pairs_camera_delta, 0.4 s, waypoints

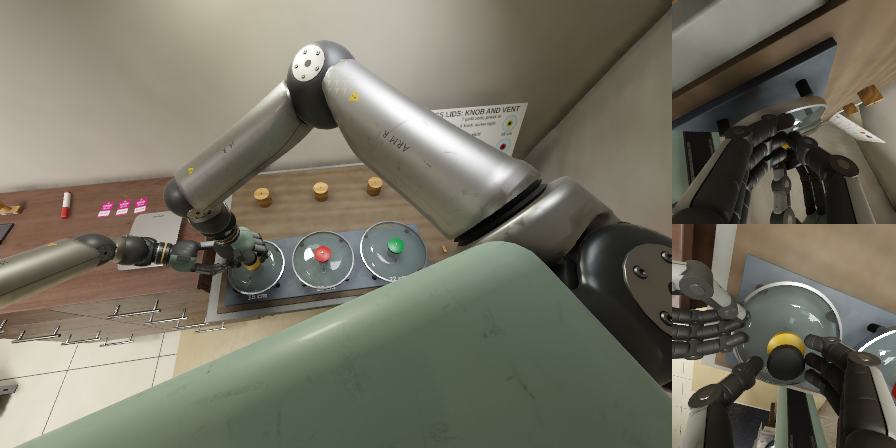R -257 100 657, -1 51 86, 85 -45 27, 47, tips 0 -33 145, 23 32 147, 0 32 147, -23 31 147. L -333 112 692, 81 20 55, 17 -98 10, 0, tips 0 12 144, 23 2 144, 0 -3 145, -23 -3 146. Base. Camera 735, 0 -51 -86

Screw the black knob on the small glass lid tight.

R: position x=+2 y=+1 z=+0 rotation rx=+0.5 ry=-25.7 rz=-43.8 grip=-9 thumb thumb_x=+0 thumb_y=+6 thumb_z=+0 index index_x=+0 index_y=-5 index_z=+0 middle middle_x=+0 middle_y=-6 middle_z=+0 ring ring_x=+0 ring_y=-6 ring_z=+0 | L: position x=+2 y=+3 z=+2 rotation rx=-0.4 ry=+0.0 rz=+0.1 thumb thumb_x=+0 thumb_y=-2 thumb_z=-1 index index_x=+0 index_y=-4 index_z=+2 middle middle_x=+0 middle_y=-3 middle_z=+2 ring ring_x=+0 ring_y=+0 ring_z=+0 | base forward=+0 left=+0 turn_left=+0.0
